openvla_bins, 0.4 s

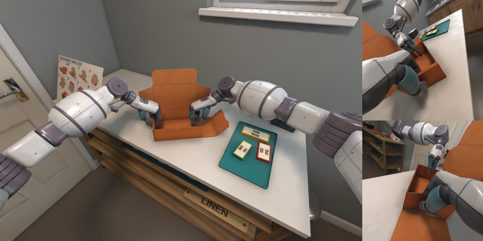R 74 24 796, -20 88 43, -98 -17 -10, 0, tips 19 49 152, 26 66 155, 9 56 78. L -139 18 782, 12 72 68, -99 15 1, 0, tips 23 -46 150, 25 -70 153, 9 -57 77. Base. Head -2 42. Camera 1465, 0 -75 -66

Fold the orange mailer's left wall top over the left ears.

128 128 128 128 128 128 0 128 128 128 128 128 128 128 128 128 128 132 132 128 128 128 0 128 128 128 128 128 128 128 128 128 128 128 128 128 128
